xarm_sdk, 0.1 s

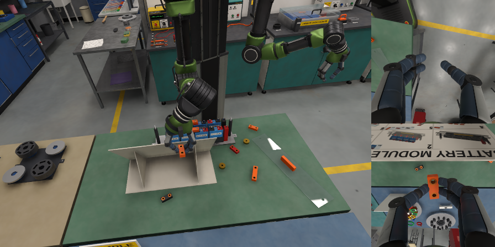R 381 -406 282, 3 -4 -100, 31 95 -3, 15, tips 0 -15 144, 12 17 146, -12 16 147. L 338 440 266, 0 0 -100, 31 95 0, 29, tips 0 24 145, 12 -22 146, -12 -22 146. Base. Camera 833 -578 859, -67 29 -69, 46 88 -7
right.set_servo_cartesian([381.0, -405.8, 281.9, -178.3, 2.6, 162.3])
right.set_gripper_position(98)
right.move_thumb(0.0, -15.3, 144.4)
right.move_index(11.5, 16.6, 146.3)
right.move_middle(-11.5, 16.0, 146.5)
left.set_servo_cartesian([338.2, 440.5, 266.3, -179.9, 0.0, 162.0])
left.set_gripper_position(195)
left.move_thumb(0.0, 23.8, 145.4)
left.move_index(11.5, -22.1, 146.2)
left.move_middle(-11.5, -22.5, 146.3)
base.move(0.0, 0.0, 0.0)

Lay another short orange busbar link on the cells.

right.set_servo_cartesian([362.2, -365.2, 305.4, -178.4, 1.9, 175.8])
right.set_gripper_position(1)
right.move_thumb(0.0, -2.3, 139.4)
right.move_index(11.5, 3.6, 141.4)
right.move_middle(-11.5, 3.1, 141.3)
left.set_servo_cartesian([338.0, 440.5, 266.4, -179.8, 0.0, 162.0])
left.move_index(11.5, -22.0, 146.2)
left.move_middle(-11.5, -22.6, 146.2)
